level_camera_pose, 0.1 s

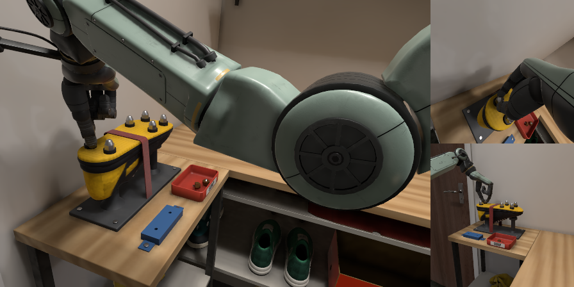R -223 213 486, -1 100 0, -20 0 98, 0, tips 13 43 147, 22 69 150, 8 54 76, -14 51 67. Camera 386, 3 39 92, 100 -9 0
R444553372499600500480500598000t500500500i500500500m500500500r500500500

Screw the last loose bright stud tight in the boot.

R445554372500600500488500599000t517541479i508460477m500499501r500499501
